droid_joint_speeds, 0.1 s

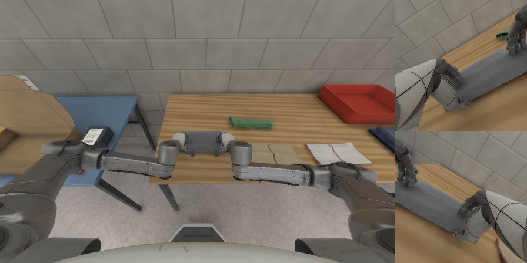R joints 35 48 -74 124 -5 -73 94, 552 -119 42, 21 15 -97, 98 0 21, 45, tips 14 20 134, 25 81 135, 7 81 136, -12 82 131. L joints 48 43 -88 121 -3 -77 106, 555 65 40, 21 -14 -97, -98 1 -21, 45, tips 14 -20 134, 25 -81 136, 6 -81 136, -11 -82 131. Torso joints 748. Base. Head 0 49. Camera 133 0 644, 66 0 -75, 0 -100 0

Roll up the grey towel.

[0.00, -0.01, -0.08, -0.11, -0.08, 0.09, 0.08, 0.56, 0.000, 0.000, 0.000, 0.000, 0.000, 0.000, 0.000, 0.000, 0.000, 0.000, 0.000, 0.000, -0.06, -0.03, -0.03, -0.09, -0.09, 0.06, 0.03, 0.57, 0.000, 0.000, 0.000, 0.000, 0.000, 0.000, 0.000, 0.000, 0.000, 0.000, 0.000, 0.000, 0.001, 0.000, 0.000, 0.00, 0.00, 0.00]
